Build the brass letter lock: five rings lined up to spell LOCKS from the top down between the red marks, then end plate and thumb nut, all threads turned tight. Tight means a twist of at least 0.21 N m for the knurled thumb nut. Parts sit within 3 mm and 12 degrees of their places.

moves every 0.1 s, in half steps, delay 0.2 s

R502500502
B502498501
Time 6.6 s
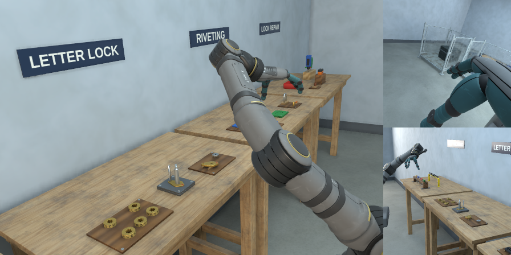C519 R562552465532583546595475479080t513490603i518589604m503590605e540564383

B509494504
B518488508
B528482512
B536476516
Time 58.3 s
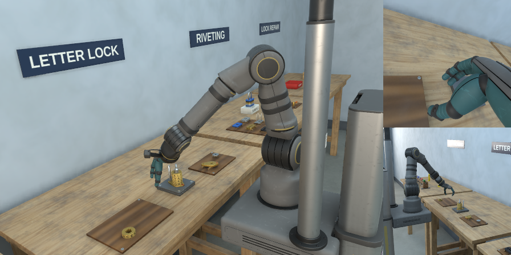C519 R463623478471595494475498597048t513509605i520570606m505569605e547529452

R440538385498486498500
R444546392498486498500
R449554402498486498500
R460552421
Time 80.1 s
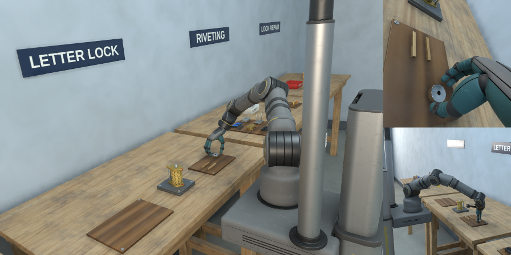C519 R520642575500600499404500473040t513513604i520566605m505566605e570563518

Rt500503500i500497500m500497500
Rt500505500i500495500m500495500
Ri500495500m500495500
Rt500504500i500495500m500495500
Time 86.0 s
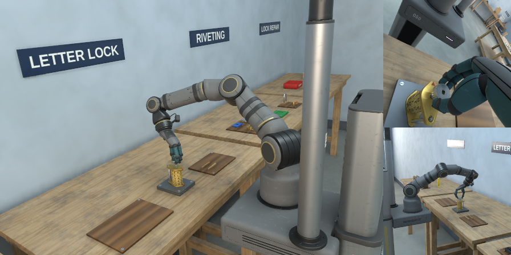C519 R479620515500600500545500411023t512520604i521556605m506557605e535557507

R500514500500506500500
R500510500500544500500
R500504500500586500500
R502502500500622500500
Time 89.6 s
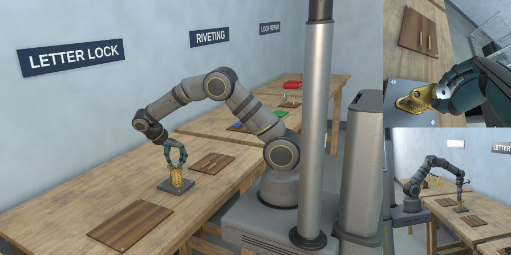C519 R479624515500600501597500523023t512520604i520555605m505556605e521544475

hold
hold
hold
Rt502511497i500496499
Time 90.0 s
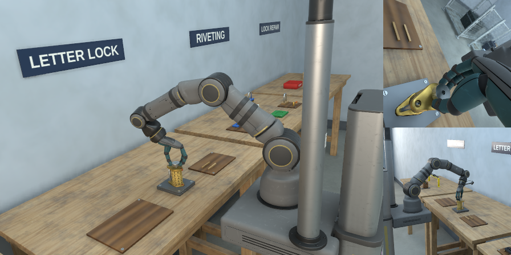C519 R479623515500600501600500495023t512520604i520555605m505556605e518549479

Rt501505499i500498499m500498499
Rt500499500i500501500m500501500
Rt500499500
Rt500499500i500502500m500502500
Rt500498500i500503500m500503500
Rt500496500i500505500m500505500
R500500502t500496500i500506500m500505500
Rt500498500m500504500
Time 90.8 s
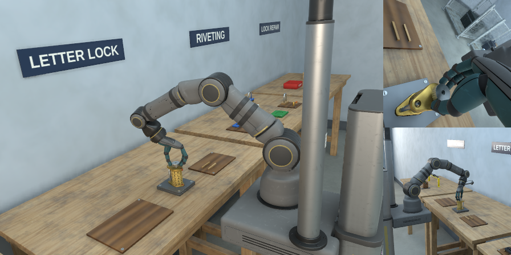C519 R479624515500600501600500495029t512517605i520558605m505559605e518549479

Rt501500500
R502500502500498500500
R502500502500464500500
R502500502500422500500t500501500
R500498500500382500500
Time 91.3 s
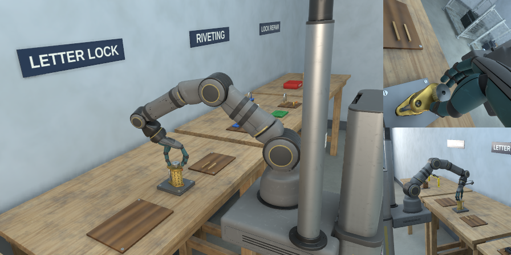C519 R479624515500600501600500495036t513514604i520563605m506564605e518549479

R500498500500364500500e559440462
R500498500500356500500
R500498500500356500500
R500498500500356500500
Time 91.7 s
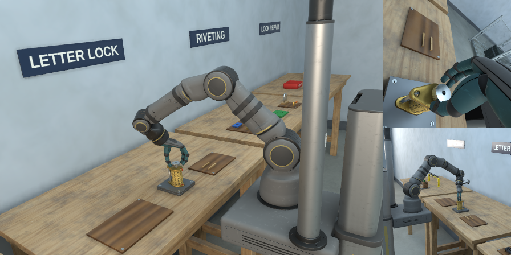C519 R480624515499600500589500545036t513515604i520563605m506564605e523543474

R500498500500356498500
R500498500500356500500
R500500500500356500500
R500500498500370500500
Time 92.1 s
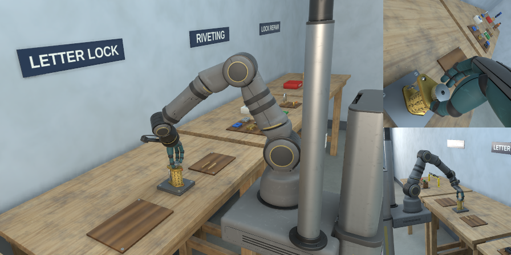C519 R479624515500600500529500596036t513515604i520563605m506564605e537533469

R500500498500390500500
R500500498500406500500
R500500500500418502500
R500498502500432502500
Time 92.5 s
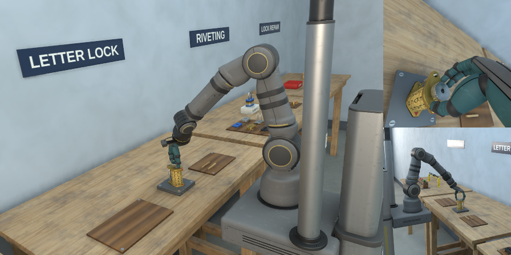C519 R479624515501600500457501590036t513515604i520563605m506564605e549529466

R498496504500444502500
R498496504502454502500
R498498504502456500500
R498500504502458500500
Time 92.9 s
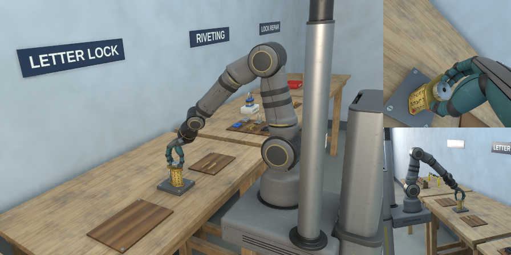C519 R480624514500600499425501566036t513515604i520563605m506564605e553528467

R498500502500456500500
R498500502500444500500e509504537
R498498500500422502500
R498496502500400502500
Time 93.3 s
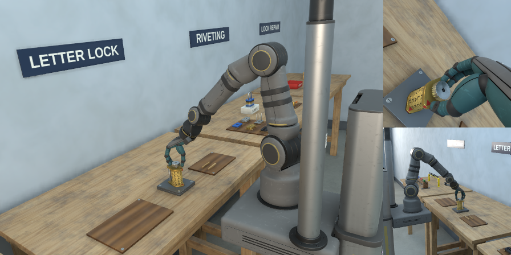C519 R480624515501600500412501547036t513515604i520563605m506564605e554528469

R496494502498380504500
R496496504498366504500
R500498504500360502500
R502500504500356502500
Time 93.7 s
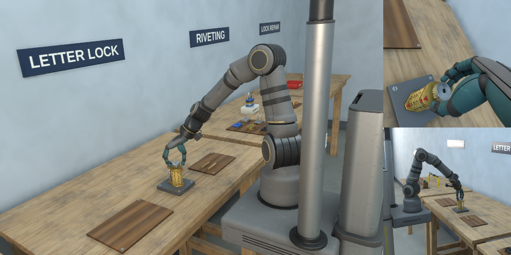C519 R479623514501600500400501500036t513515604i520563605m506564605e555530479

R504502502500356500500
R504502502500356498500
R502502502500356498500
R502500502500356498500
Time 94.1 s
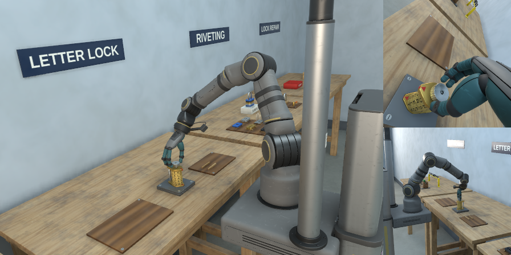C519 R479623515499600500430500429036t513515604i520563605m506564605e551539496

R500500502500356498500
R500500500500364498500
R500500500500402498500
hold
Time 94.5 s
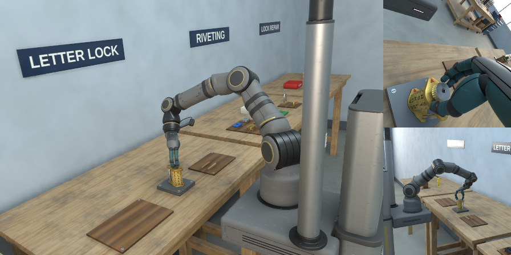C519 R479623515500600500503500400036t513515604i520563605m506564605e540551506

R502498500500478500500
R500498500500494500500t500503500i500498500m500497500
Rt500505500i500495500m500495500
Rt500505500m500495500
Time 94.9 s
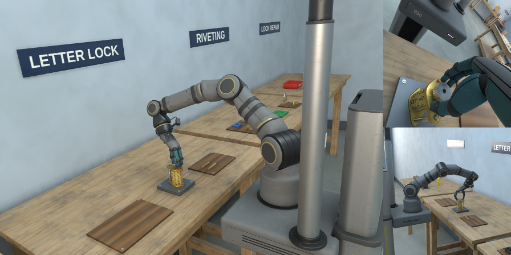C519 R479624515500600500544500410036t513515604i520563605m506564605e533556506

Rt500504500i500495500m500495500
Rt500504500i500495500m500499500
Rt500504500i499500500
Rt500503499i499499499m500497499
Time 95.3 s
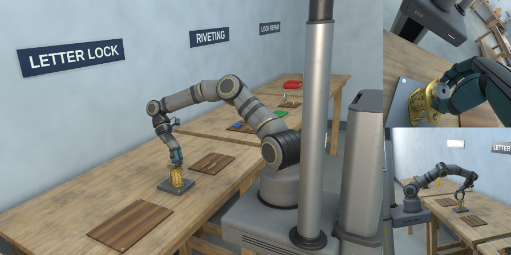C519 R479623515500600500545500411026t513520605i521559605m506559606e533557506

Rt500507498i499497499m500495498
Rt501511497i499493499m500492498
hold
R500498500500508500500
R500498500500544500500m499493498
R500500502500588500500t500511497
R500498502500622500500
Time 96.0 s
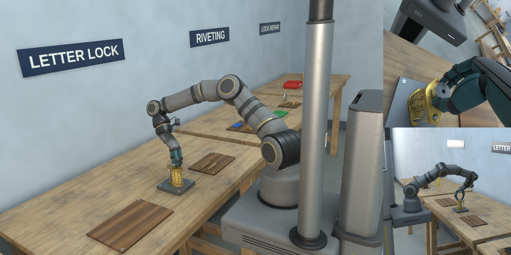C519 R479623515500600500544500410023t513522604i520557605m506558606e533556506

R500498502500638500500
R500498500500644500500
R500498500500644502500
R500500502500646502500
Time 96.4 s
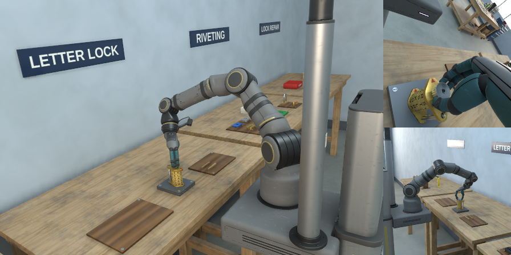C519 R479623515500600500491500400023t513522604i520557605m505558605e542550505

R500500502500646500500
R500500504500646500500
R502500504500644500500
R502500504500636500500
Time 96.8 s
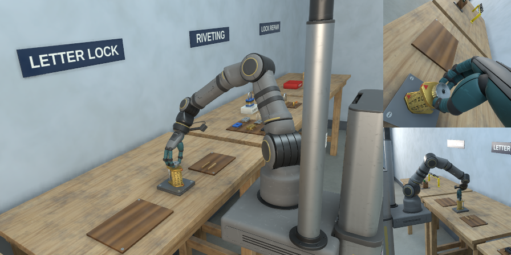C519 R479623514500600500422500438023t512521604i520557605m505557605e553538494

R504500504500630500500
R502500504502610500500
R502500504502584500500
R500500504502562502500
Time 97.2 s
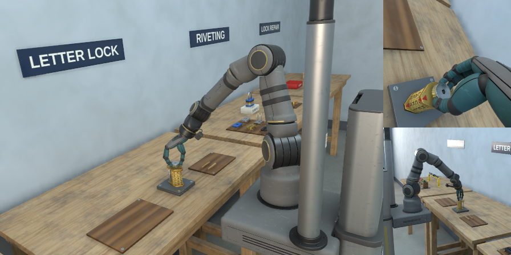C519 R479624514501600499401501510023t512521604i520557605m505557605e555530477

R500500502500548502500
R500500502500544502500
R500500502498544502500
R500498502500546500500
